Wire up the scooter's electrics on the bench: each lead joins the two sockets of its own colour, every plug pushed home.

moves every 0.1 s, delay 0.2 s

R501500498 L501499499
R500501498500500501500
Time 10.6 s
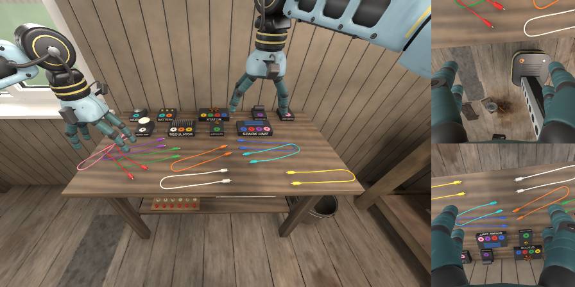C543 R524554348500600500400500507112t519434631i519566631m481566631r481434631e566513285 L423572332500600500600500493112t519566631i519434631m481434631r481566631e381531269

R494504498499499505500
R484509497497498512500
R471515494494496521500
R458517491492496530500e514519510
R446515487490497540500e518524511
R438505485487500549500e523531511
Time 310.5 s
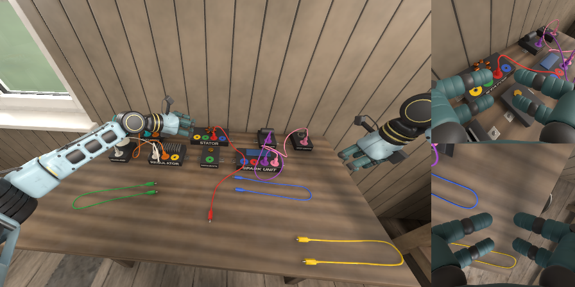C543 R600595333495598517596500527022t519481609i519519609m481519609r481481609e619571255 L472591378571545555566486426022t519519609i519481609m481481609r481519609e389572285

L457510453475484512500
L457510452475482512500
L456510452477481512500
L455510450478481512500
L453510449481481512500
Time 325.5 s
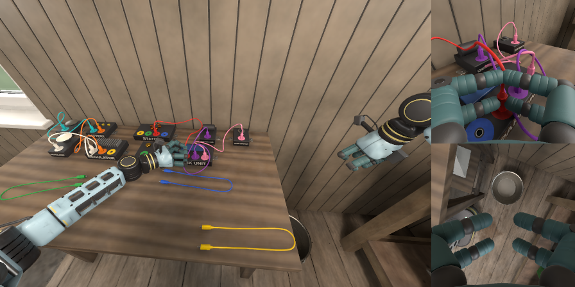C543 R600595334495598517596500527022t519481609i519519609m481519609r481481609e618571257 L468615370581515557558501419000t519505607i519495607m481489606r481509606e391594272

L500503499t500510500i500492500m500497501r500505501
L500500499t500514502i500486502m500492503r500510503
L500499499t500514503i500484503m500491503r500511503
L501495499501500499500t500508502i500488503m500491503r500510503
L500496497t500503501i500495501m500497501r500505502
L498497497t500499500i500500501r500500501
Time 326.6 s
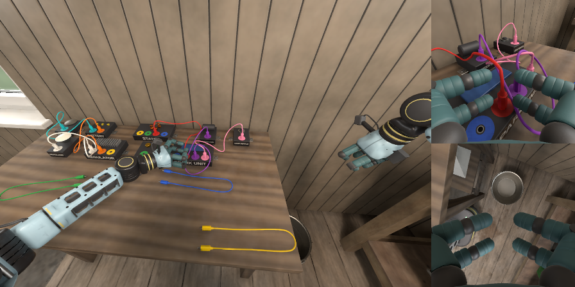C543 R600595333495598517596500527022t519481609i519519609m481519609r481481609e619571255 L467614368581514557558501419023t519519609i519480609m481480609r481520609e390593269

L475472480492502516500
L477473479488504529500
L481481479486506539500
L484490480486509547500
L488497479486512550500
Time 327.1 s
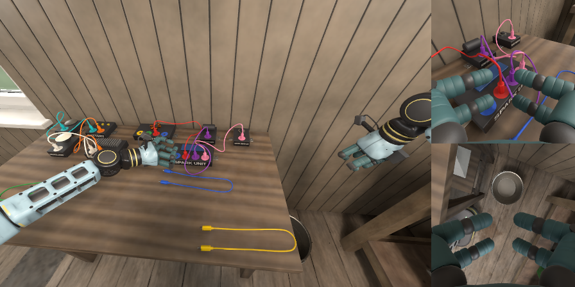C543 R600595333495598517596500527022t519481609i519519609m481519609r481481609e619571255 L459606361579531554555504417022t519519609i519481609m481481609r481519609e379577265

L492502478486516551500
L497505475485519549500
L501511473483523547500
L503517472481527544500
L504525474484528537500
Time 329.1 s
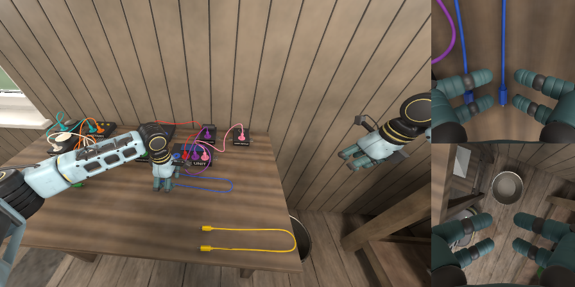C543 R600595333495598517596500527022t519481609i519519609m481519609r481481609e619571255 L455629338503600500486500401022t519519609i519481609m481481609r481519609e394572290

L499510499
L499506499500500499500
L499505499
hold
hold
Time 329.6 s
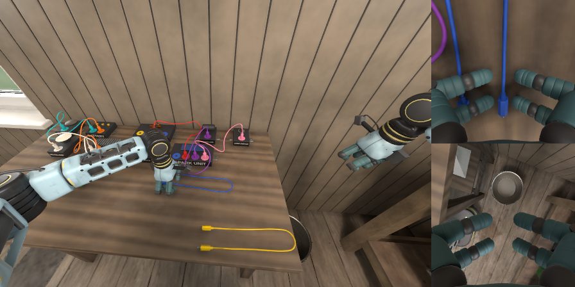C543 R600595333495598517596500527022t519481609i519519609m481519609r481481609e618571256 L455633339503600500486501401022t519519609i519481609m481481608r481519608e394574290

Lr500501502
Lm500500502
Lt500495500i500505500m500504501r500496501
hold
Lt500495500i500505500m500504501
Lt500495500i500505500m500504501r500497501
Lt500496501i500505501r500497502
Lt500496501m500503502r500497502
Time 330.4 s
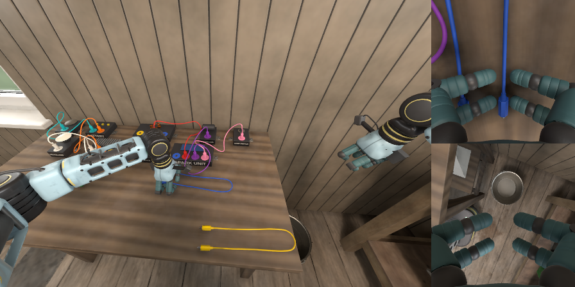C543 R600595333495598517596500527022t519481609i519519609m481519609r481481609e618571256 L455633339503600500486501401013t519514609i519485609m481485607r481515607e394574290

Lt500496501i500505501m500498502r500502502
L499504499t500495500i500505500
Lt500495500i500505500e500497501
Lt500495500i500505500
Lt500497498i500505497m500504499r500497499
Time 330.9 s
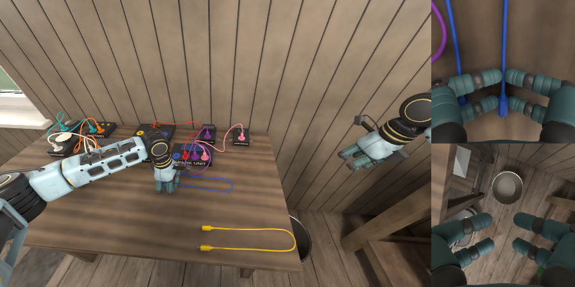C543 R600595333495598517596500527022t519481609i519519609m481519609r481481609e618571256 L455633339503600500486501401000t519508609i519492609m481487608r481513608e394574290

Lt500491492i500515488m500514491r500486491
Lt500486485i500522477m500522480r500478481
Lt500484484i500523474m500522478r500478478
Lt500485485i500521476m500521479r500479479
Lm500521480r500479480
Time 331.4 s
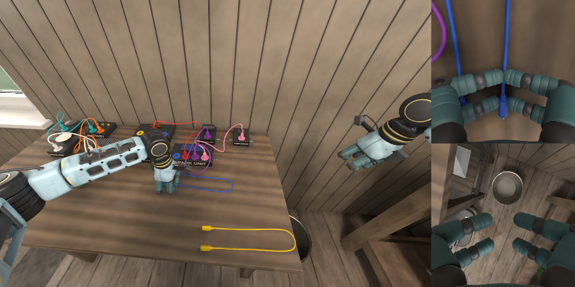C543 R600595333495598517596500527022t519481609i519519609m481519609r481481609e618571256 L455634339504600500486501401000t519505608i519494608m481489607r481511606e394573290

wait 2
L499494499
L500483499
L501467499501499498500
L504452498502498497500
L509437495504494492500
L514426494505490487500
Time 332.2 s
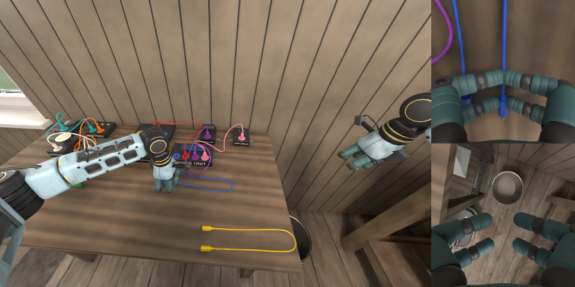C543 R600595333495598517596500527022t519481609i519519609m481519609r481481609e619571255 L455629338504600500486501401000t519505607i519495607m481489607r481511606e394571289

L518421492506486483500
L520419491506485480500e490480494
L522419491506484478500e489480493
L522420490506484477500
L521420491504483476500
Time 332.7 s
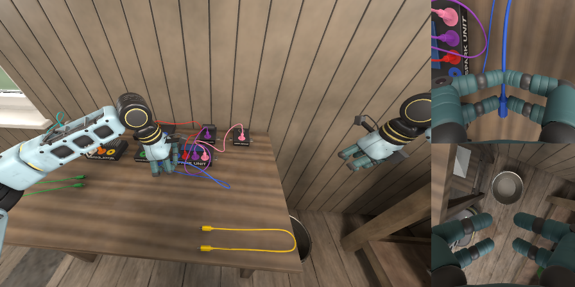C543 R600595333495598517596500527022t519481609i519519609m481519609r481481609e619571255 L462599337522597510502510401000t519505607i519495607m481489607r481511606e389564287

L519419492503484476500
L516418493501484475500
L514417493500484475500
L511417494498484475500
L509417495497485476500e506477505
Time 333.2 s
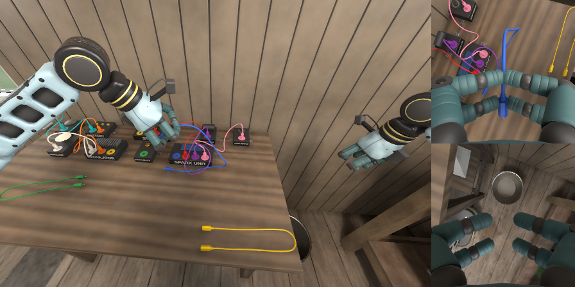C543 R600595333495598517596500527022t519481609i519519609m481519609r481481609e619571255 L471563334548584526530511405000t519505607i519495607m481489607r481511606e387556286

L508417496496485475500
L509417493495487475500
L514422483493491476500
L521431470491496478500
L528450457490502483500
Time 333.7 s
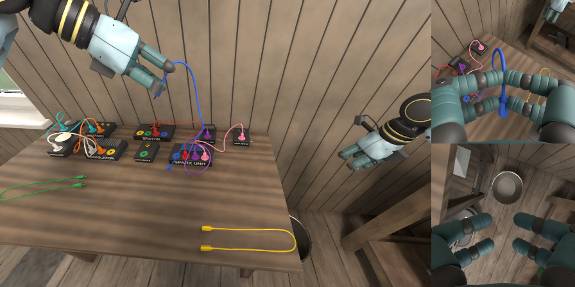C543 R600595333495598517596500527022t519481609i519519609m481519609r481481609e619571255 L476528332568564536552492415000t519505607i519495607m481489607r481511606e390546288

L532469448490507488500
L530486449492510493500
L525495456494510495500
L518499468496508497500
L512500478497506498500
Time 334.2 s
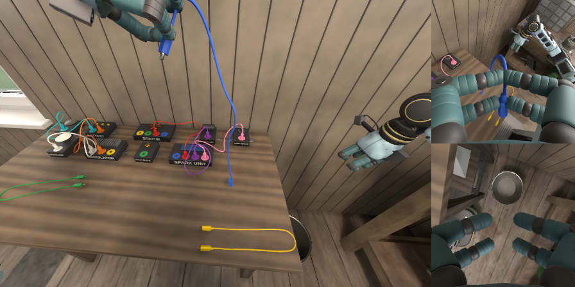C543 R600595333495598517596500527022t519481609i519519609m481519609r481481609e618571255 L488507315582551526546469417000t519505607i519495607m481489607r481511606e396539293

L506500487498504499500
hold
hold
hold
hold
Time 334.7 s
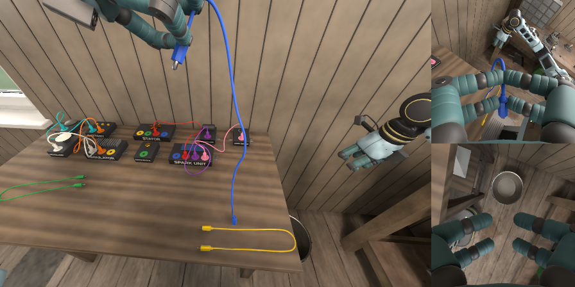C543 R600595333495598517596500527022t519481609i519519609m481519609r481481609e618571255 L493507306585550517538465415000t519505607i519495607m481489607r481511606e398539294

hold
hold
L497507504
L494516509
L489531519502499499500
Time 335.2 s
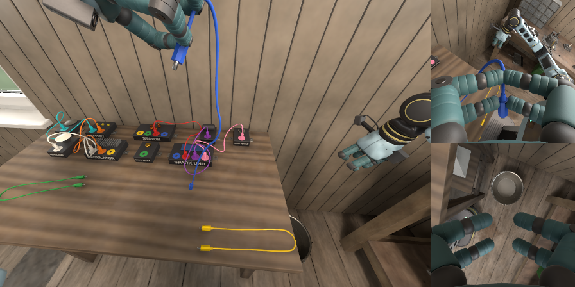C543 R600595333495598517596500527022t519481609i519519609m481519609r481481609e618571255 L493507306585550517538464415000t519505607i519495607m481489607r481511606e399539294

L485544527503499498500e475534485
L481557535506498497500
L478565539508497497500
L477570541511496496500
L477571542512496496500
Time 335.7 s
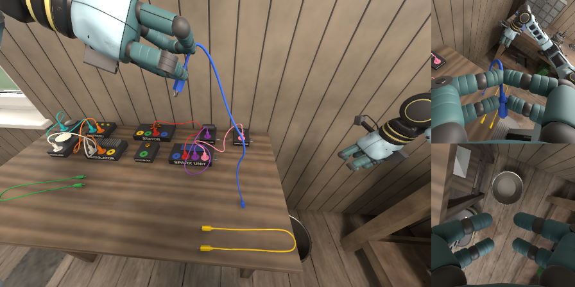C543 R600595333495598517596500527022t519481609i519519609m481519609r481481609e618571255 L489521315586547519538466414000t519505607i519495607m481489607r481511606e391550290

L477571542514495496500
L476571542514495495500
L476571542514494495500e485515466
L476570542514494495500
L476571542514494495500
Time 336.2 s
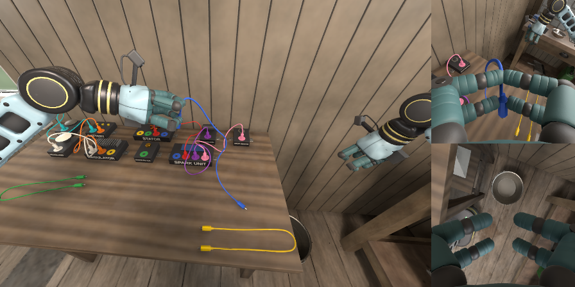C543 R600595333495598517596500527022t519481609i519519609m481519609r481481609e619571255 L480552334588536532541479411000t519505607i519495607m481489607r481511606e379566272

L476572543513494495500
L476572544512494495500
L476570544511495495500
L477565543509496496500
L480557539506497497500
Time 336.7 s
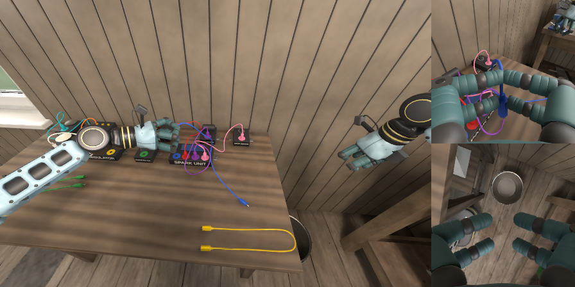C543 R600595333495598517596500527022t519481609i519519609m481519609r481481609e619571255 L469582353587521544547494412000t519505607i519495607m481489607r481511606e379578265

L485543531
L491529521501498499500
L496515511
L499506504
hold
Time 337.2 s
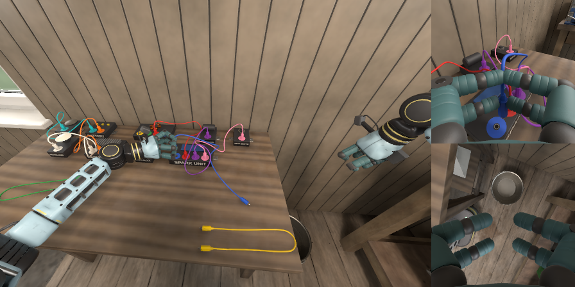C543 R600595333495598517596500527022t519481609i519519609m481519609r481481609e619571255 L461605369586513549550500413000t519505607i519495607m481489607r481511606e392596268

hold
hold
hold
L499502500
L499506500
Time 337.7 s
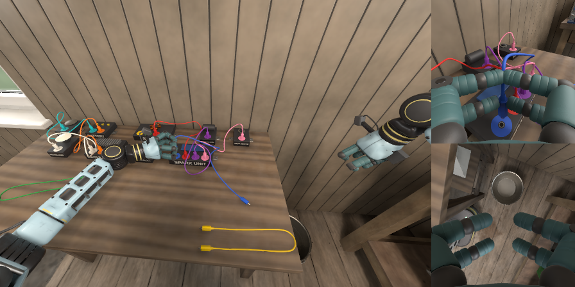C543 R600595333495598517596500527022t519481609i519519609m481519609r481481609e619571255 L460606370586514550551500414000t519505607i519495607m481489607r481511606e393597269

L499508500
L499509500
L499508500
L499508500
L500507499
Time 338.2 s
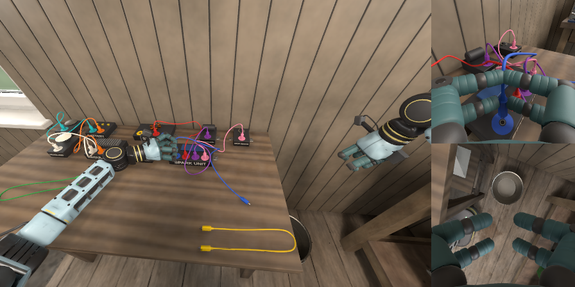C543 R600595333495598517596500527022t519481609i519519609m481519609r481481609e619571255 L460609371586513550551500414000t519505607i519495607m481489607r481511606e394598269

L501506499
L501505500
L501504500
L500504499
L499505499
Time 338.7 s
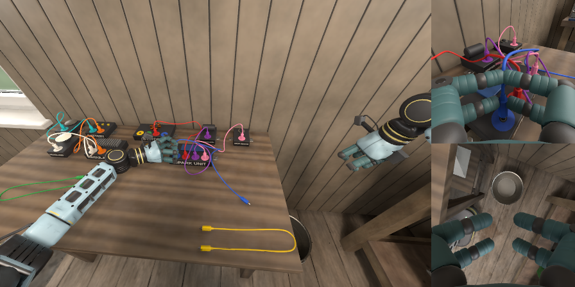C543 R600595333495598517596500527022t519481609i519519609m481519609r481481609e619571255 L460612371586513550551499414000t519505607i519495607m481489607r481511606e395599269

L498506498
L496508497
L496510497e499501498
L495511497i500520477
L496512498m500521479
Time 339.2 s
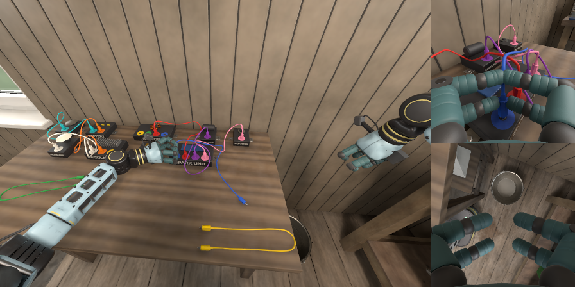C543 R600595333495598517596500527022t519481609i519519609m481519609r481481609e618571256 L460613371585514550551500414000t519505607i519495607m481489607r481511606e395600269

L497511498
L497512498
L498513498
L498514499
hold
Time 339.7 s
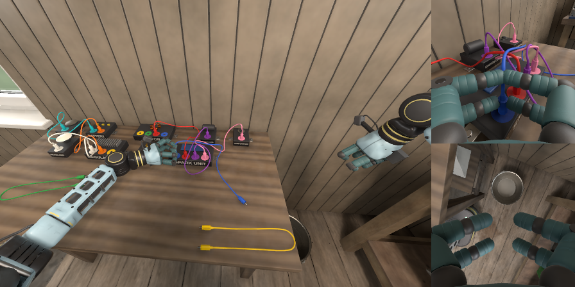C543 R600595334495598517596500527022t519481609i519519609m481519609r481481609e618571256 L459614371585513550551500414000t519505607i519495607m481489607r481511606e395600270

L498513499
hold
hold
R497503497501498500500 L499508499500500500500t500488488i500518480m500519481r500481482
R495506492502495500500 L500504500t500497495i500507491m500510491r500490492
R493508488507484500500 L500500500t500510501i500492500m500497501r500504501
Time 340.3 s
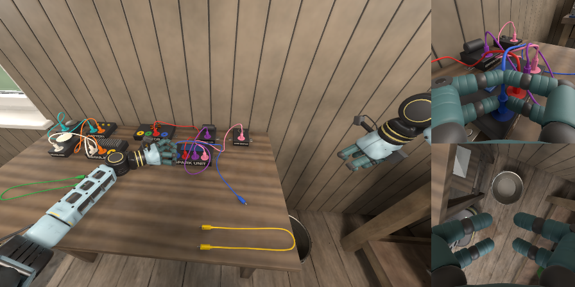C543 R599595334495598517596500527022t519481609i519519609m481519609r481481609e618571257 L459615371585514550551500414000t519505607i519495607m481489607r481510606e395600270

R493508486512474500500 L500497500t500514502i500486502m500491503r500509503
R492508482515468500500 L500497500t500515503i500484503m500490503r500510503
R491509479515469499500 Lt500509502m500491503r500509503
R491510478511479499500 L499496497t500503501i500495501m500497501r500504502
R492511480506489500500 L496497496t500499500i500499500r500500501
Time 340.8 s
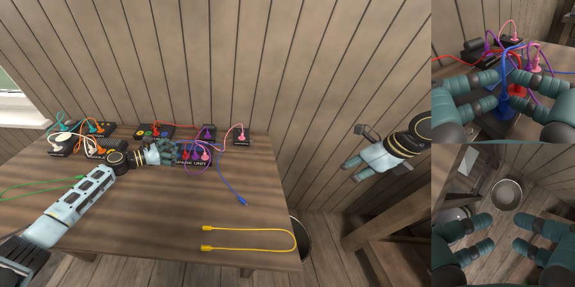C543 R598598328489596527586496550022t519481609i519519609m481519609r481481609e623565242 L459615370585515550551500414016t519517608i519485608m481484608r481517608e395599268

R495509486 L491498495i500501500r500499500
L488497493m500501500
L483490490
L477481486500500501500
L470473482496500509500r500499500
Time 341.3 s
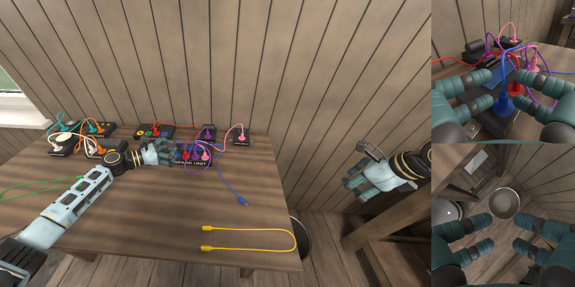C543 R595602322484593534575489565022t519481609i519519609m481519609r481481609e624544230 L457613369585514550551500414023t519519609i519480609m481480609r481520609e393599267

L467469480490499518500
L469473482481497526500
L472480484473494530500
L473486487468490532500
L472490489467485532500
